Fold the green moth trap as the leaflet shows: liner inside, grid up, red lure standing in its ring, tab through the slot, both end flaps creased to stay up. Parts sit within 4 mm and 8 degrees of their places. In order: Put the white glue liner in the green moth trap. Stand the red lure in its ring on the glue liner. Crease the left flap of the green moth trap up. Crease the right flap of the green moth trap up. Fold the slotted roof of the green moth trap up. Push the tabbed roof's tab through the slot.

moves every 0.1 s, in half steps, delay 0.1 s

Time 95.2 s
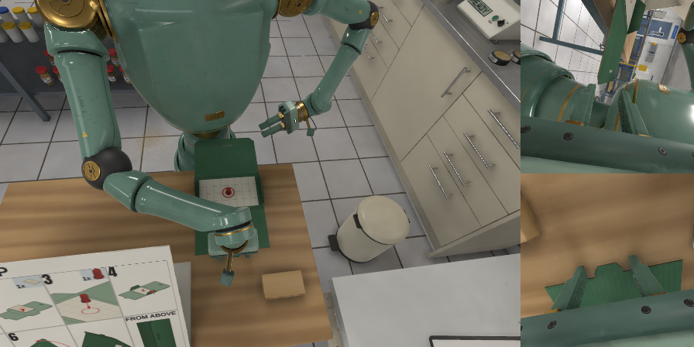C557 R496681301500600500401500487060e430624330 L515676405412523457478403493033e584614475

L487524505488494532500e402584542
L489522506490494526500e410570530
Le448538514
L497502501500500504500
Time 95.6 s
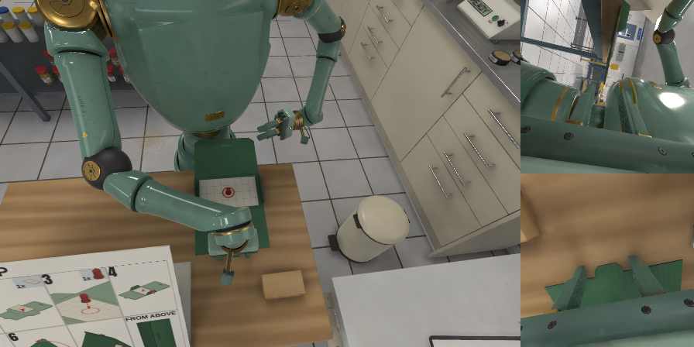C557 R496681301500600500401500487060e430624330 L513680406412502453498400500033e569626481

hold
hold
L477500488498500499492e482514501
L456500476498500499484e464526502
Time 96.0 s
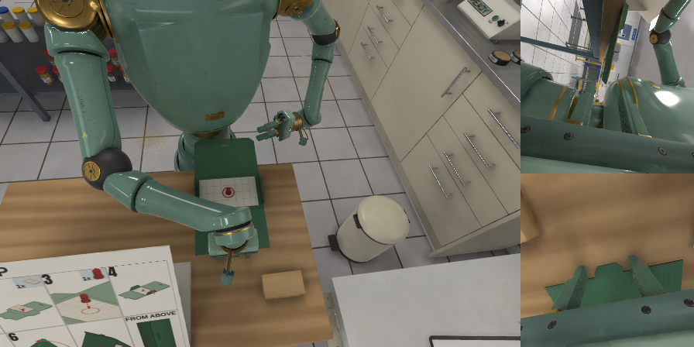C557 R496681301500600500401500487060e430624329 L512681406412500452500400500033e567628482

L449500473e456530500
L452500474e456528500
L461500478e469522497
L473500486
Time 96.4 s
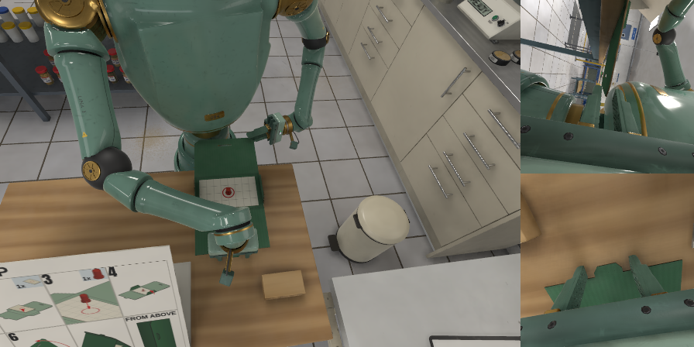C557 R496681301500600500401500487060e430624330 L503681401412500453500400500017e558634482

L485500493
hold
hold
L500498500500500500483
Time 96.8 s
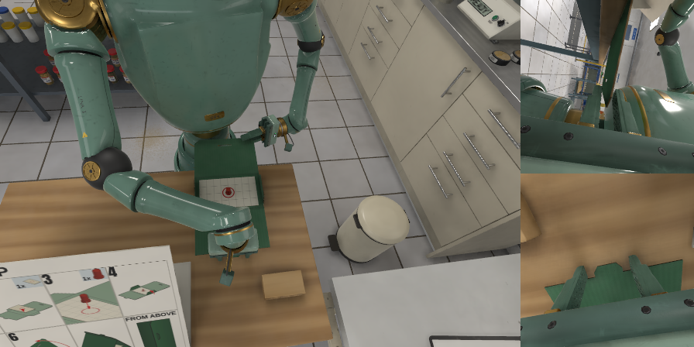C557 R496681301500600500401500487060e430624329 L499681399412500452500400500017e556636481

hold
hold
hold
hold
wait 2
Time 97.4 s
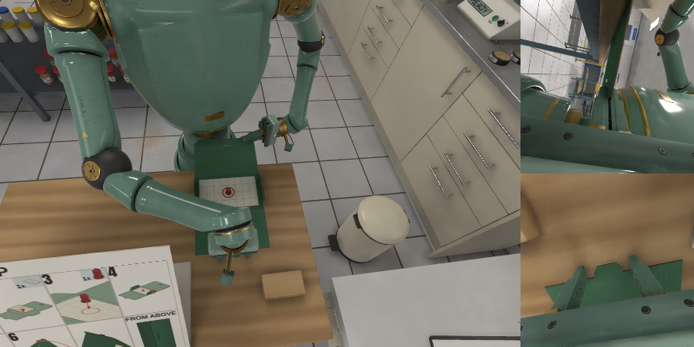C557 R496681301500600500401500487060e430624329 L499681399412500452500400500001e556636481

L500500500496500500500
L500500500492500499500
L500498500492500499500
L499498502492500499500
R499498502 L499500502494500499500
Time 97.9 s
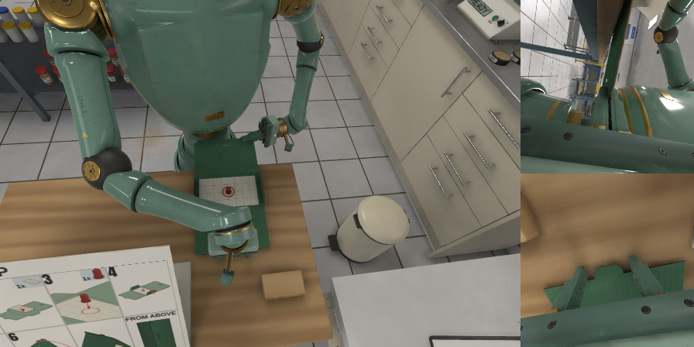C557 R496681301500600500401500487060e430624329 L499681399412499452499400504001e555636481

R498498504
R499498506
hold
R498500504
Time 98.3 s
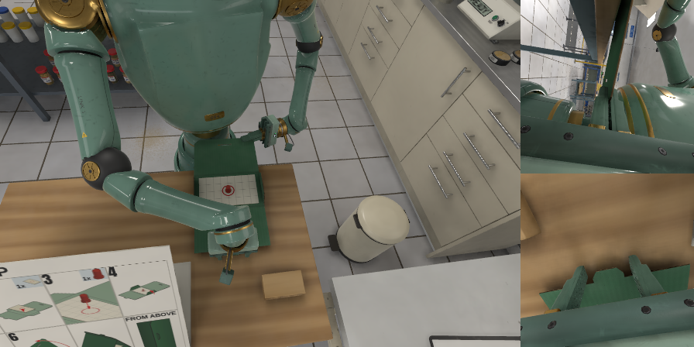C557 R496681302500600500401500487060e430624330 L499681399412498453499400507001e554637481

R498500504 L500498500502500501500
R498500504 L501494498510500502500
R500500504 L499490497521500503500
R500498504 L499482497525498502500
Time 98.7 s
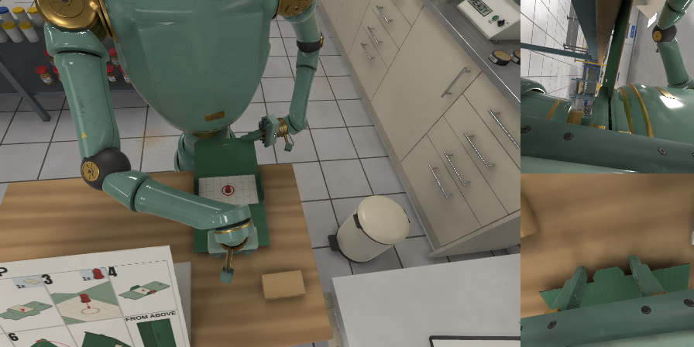C557 R496681302500600500401500487060e429624330 L499681399412499453500400503001e555636481

R502492505 L500474496524498504500
R500484504 L501468494526500505500
R501478507 L501464492531500505500
R500472509 L500462489532500506500
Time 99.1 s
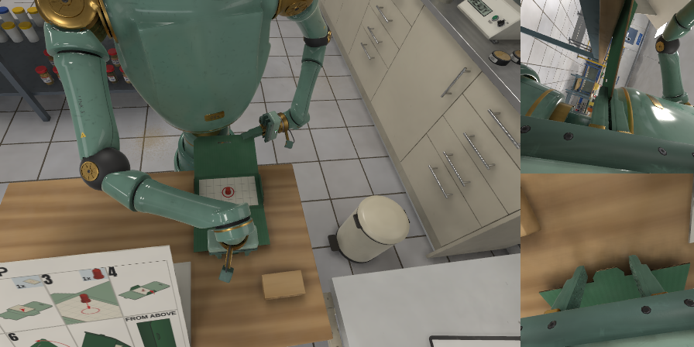C557 R496680302500600500401500487060e429624329 L499676398412506453502401484001e562631482

R500466511 L501460487532500506500
R500466515 L502460486534500507500
R499466517 L504462482534500507500
R499466517 L503464479535500505500
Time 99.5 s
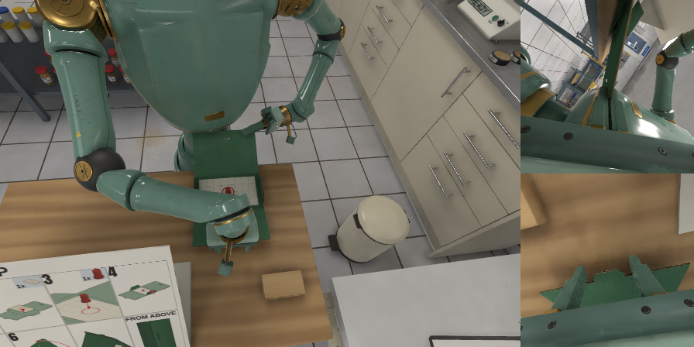C557 R496673304500600499401500487060e427622327 L499668396412514455506408460001e572625479

R498466519 L504466477535500505500
R496466523 L504466476534500507500
R496468524 L504468476532500506500
R497470527 L503470473532500506500
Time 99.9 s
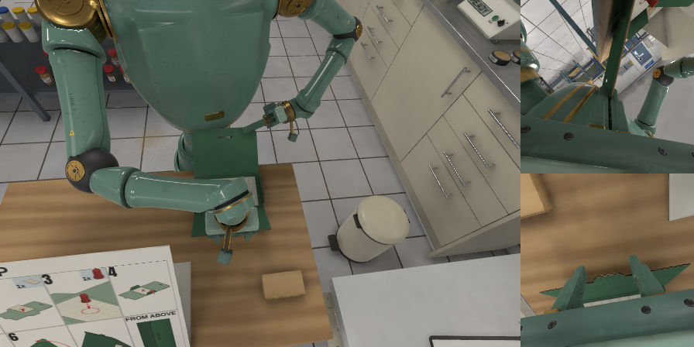C557 R495666308500600500401500488060e426619325 L500660391411522460509422438001e582620471

R496470529 L504472471534500507500
R496474533 L505474469534500507500
R495478535 L503476469535500505500
R495482540e495494496 L504480467533498504500
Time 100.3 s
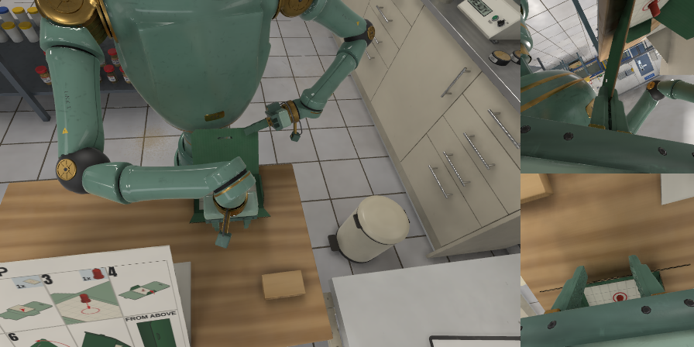C557 R494660315500600500401500488060e424616323 L501654385410528466511440421001e589617461

R493486541e496498498 L504482467531498505500
R495492526 L503490479520500505500
hold
L500502500502498501500
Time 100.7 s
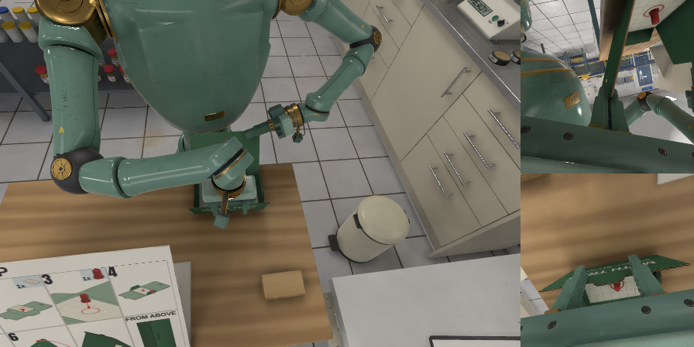C557 R493657322500600500401500488060e422615323 L502650379409532473513459410001e591617452

hold
L500502500
R500498504502498501500 L499500497504500502500
R496496523510498502500 L502496486514500502500
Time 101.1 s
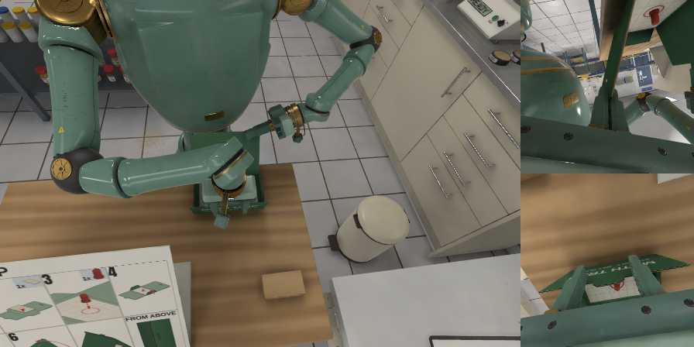C557 R493657322500600500401500488060e423615323 L502650379409532473513459410001e591617452

R495496541521500503500 L504492471527498503500
R495500546527500503500 L506492463534498507500
R496504544529500504500 L506494461534498507500
R494506543529500504500 L505498460535500505500
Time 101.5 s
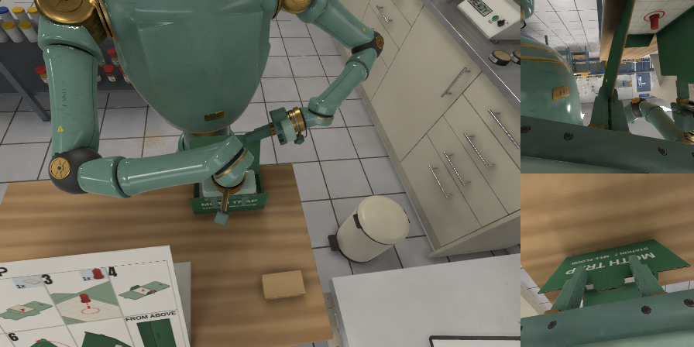C557 R493656329498599513401500487060e423614322 L502648374408533478514475404001e592617445

R495508541529500504500e500514509 L505500460535500505500
R494514539529500504500e501520512 L505504460535498505500
R495516540529500504500 L506508461535498505500
R496518538524500504500 L506510461535498505500
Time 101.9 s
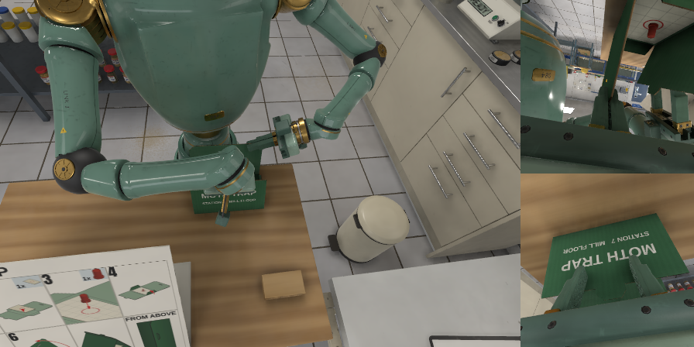C557 R491659338495594533401500487060e423617324 L504647365407535487514500401001e592618434

R496518533519500502500 L507512466532498506500
R497512521511500500500 L505512480521500503500
hold
hold
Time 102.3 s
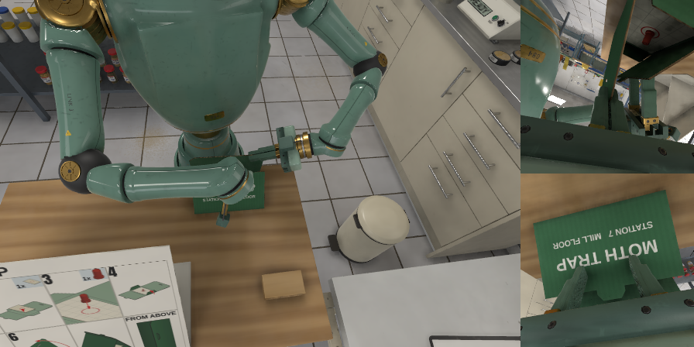C557 R490662344494588546401500487060e423620325 L505647358406533494514522403001e590619424

L500506504500498500500
hold
hold
R499500502 L500508500504500500500
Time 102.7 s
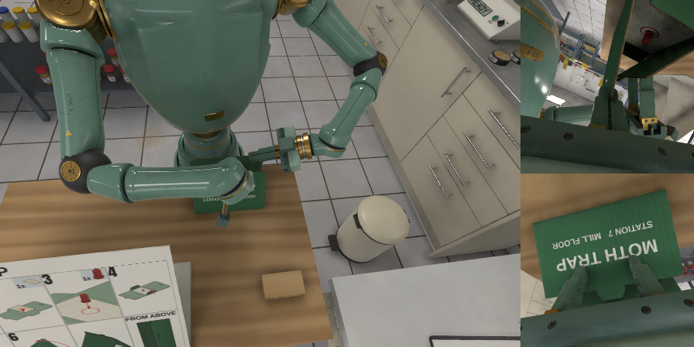C557 R491662344494588547401500487060e423620325 L505648358406533494514522404001e590619424

R501502503 L501508494510500502500
R500504504 L502510490512500503500
R499504506 L502510490513498501500
L501510492513498501500
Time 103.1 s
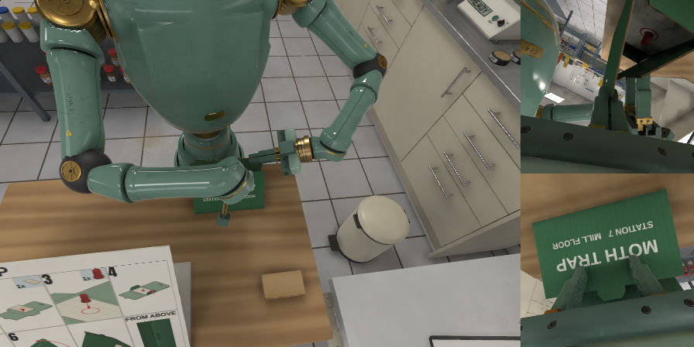C557 R491662345494588547401500487059e423620326 L505648355406533497514529405001e589619421

L501510492510500502500
R500500500 L501508492507500503500
R501498498 L501508494505498502500
R500496496 L500508496504498502500
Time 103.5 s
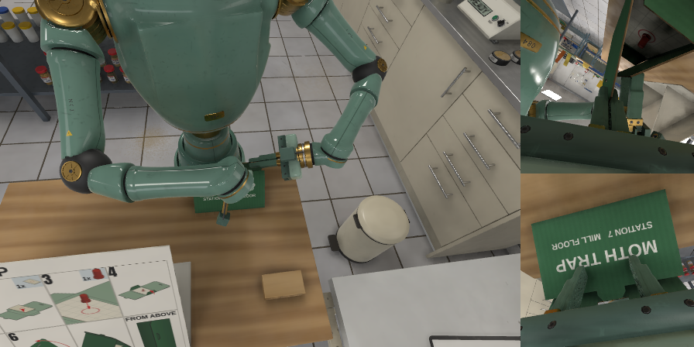C557 R490663345494588547401499487060e423620326 L505649353405532499513536408001e588619418

L501506498504498502500
R500496496 L501506498504498502500
L499506497504500502500
R502498496 L499508497504500502500
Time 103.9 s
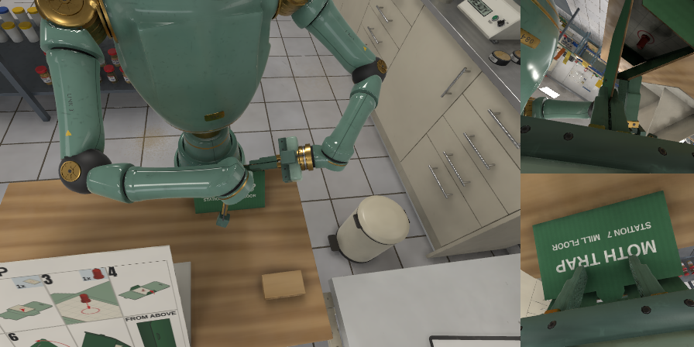C557 R490662344494588547401500487060e423620325 L506649352405532499514539409001e588619417

R502498496 L499508497504500502500
R500496496 L499506497504500502500
R500496496498500499500 L501506498504500502500
R500496496 L501506498504500502500
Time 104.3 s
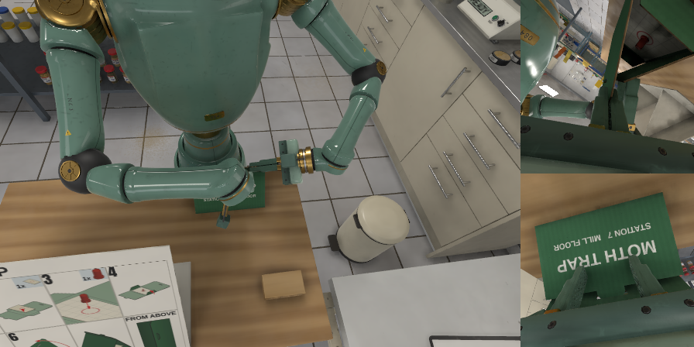C557 R491662343494588547401500487060e423619325 L506650351405532501513543410001e587620416

R502496496497500501500 L499508497504500502500
hold
R500498500498500499500
L498504504
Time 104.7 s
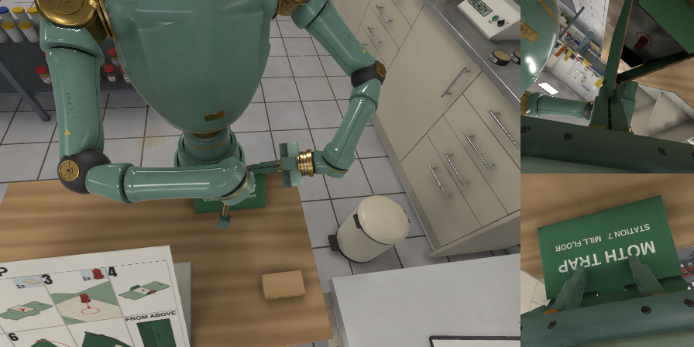C557 R491661342493589545401499487060e423619325 L506651350405531502513546412001e586620414

hold
hold
R501498498498500499500 L500506500504500502500
R500496496496500500500 L500508496508500501500
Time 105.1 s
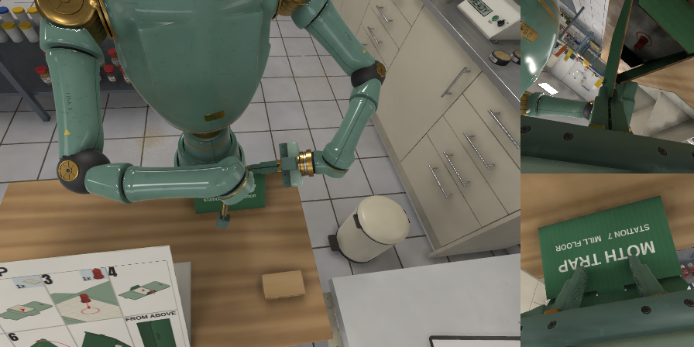C557 R491661342494589545401500487060e423619325 L506651350405531502513546412001e587620414

R500496496 L501510494508500501500
R501498498498500499500 L501510494507500503500
L500508496505500502500
L500510496506500501500
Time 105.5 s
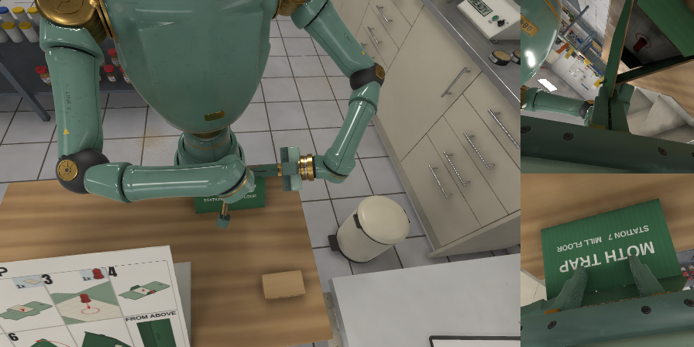C557 R491660342494590543401500487060e423618324 L506651348404529504512552415001e585620412

R499500497 L500510496
L500512496
R501500498 L499512497502500501500
hold
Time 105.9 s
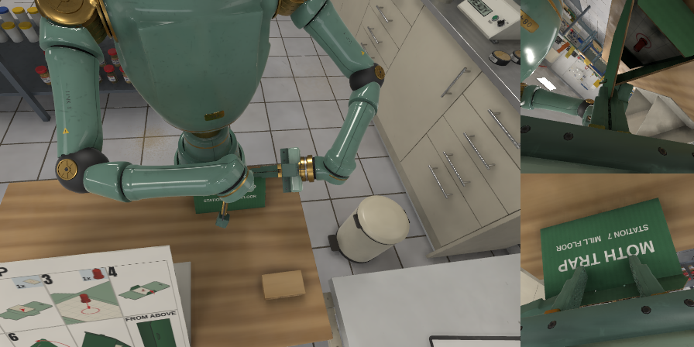C557 R491660342494590543401500487060e422618324 L506651348404529505512554417001e585620411

hold
L500514500
R502500496
R502498486 L499510502
R504494476e507496499 L498506504500500500510
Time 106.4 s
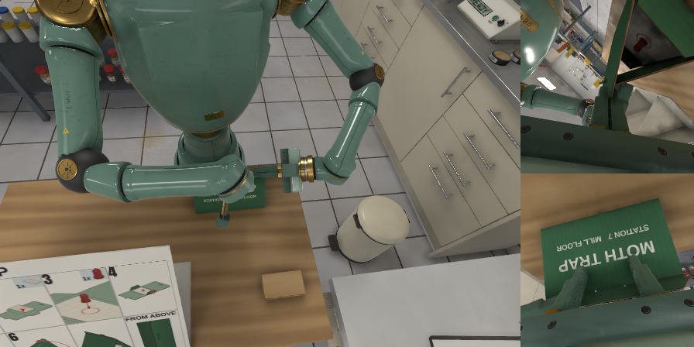C557 R491660341494590543401500487060e423618324 L506651348404529505512554417001e585620411

R503476473e508484493 L498504504502500501507
R504456477e506468483 L499502502501500503510
R503444479e505458478 L498498504
R502442481e507456479 L500498504
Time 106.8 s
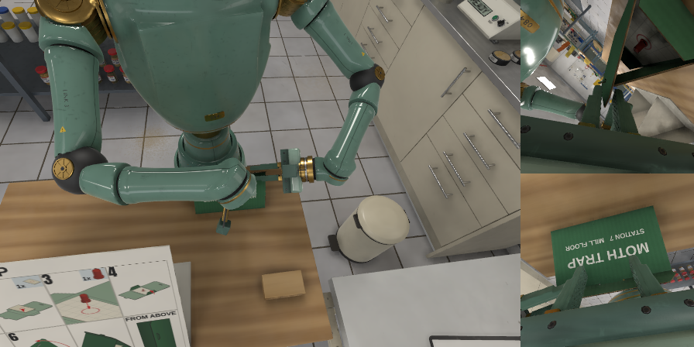C557 R492654336495590543401500487060e424614322 L506652348404529505512554417016e585620411

R502442481e506456481 L523492502
R501446483e505458485 L547484499500500500508
R502466490e504474491 L560478498
L563472497500500500531
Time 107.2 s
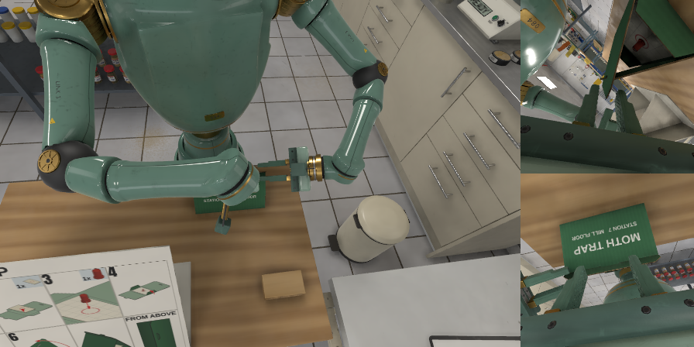C557 R492642332495590543401500487060e425605318 L513649348404529504512554417024e587618412

L563460495e517478510
L559452496e509494515
L538468499e502504510
Le498504504
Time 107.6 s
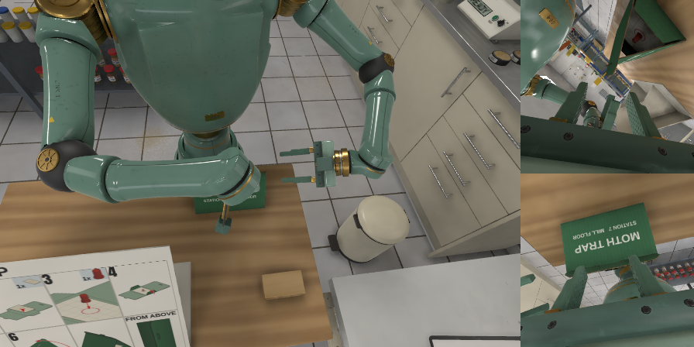C557 R493642332494590543401500487060e425604318 L526641347404529504513554417055e590614415

hold
hold
hold
hold
hold
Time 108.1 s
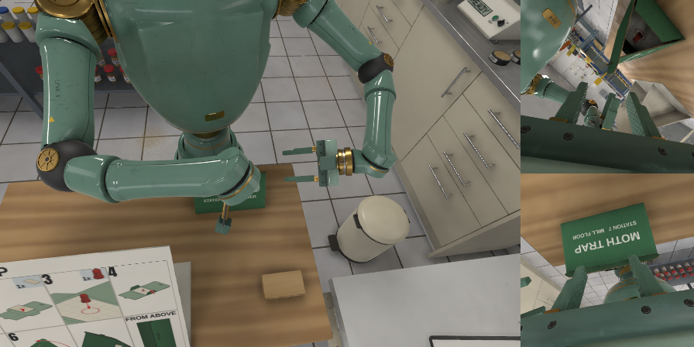C557 R493642332494590543401500487060e425604318 L527641347404529504512554417055e590615416

L497498501
hold
L499498502
hold
hold
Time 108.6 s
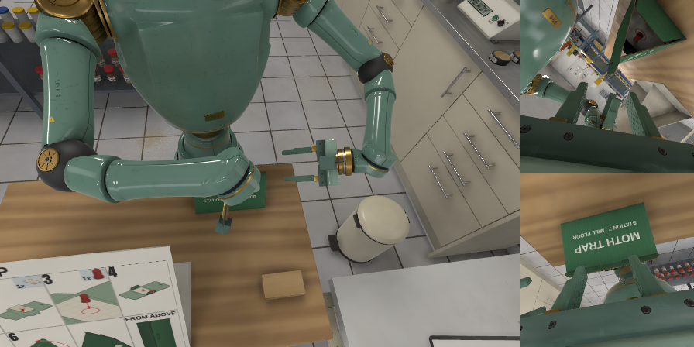C557 R493642332494590543401500487060e425604318 L526640347404529504512554417055e590615416

hold
hold
hold
hold
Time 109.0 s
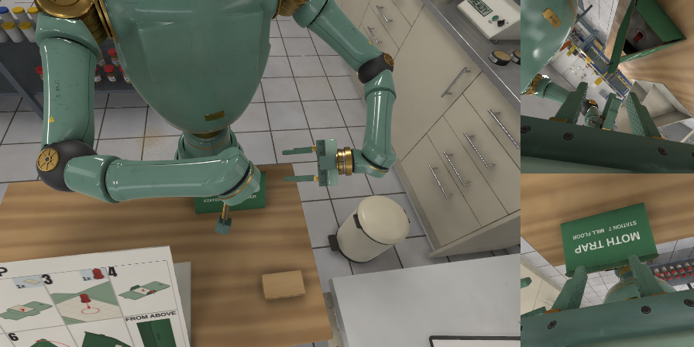C557 R493642332494590543401500487060e425604318 L526640347404529504512554417055e590615416

done
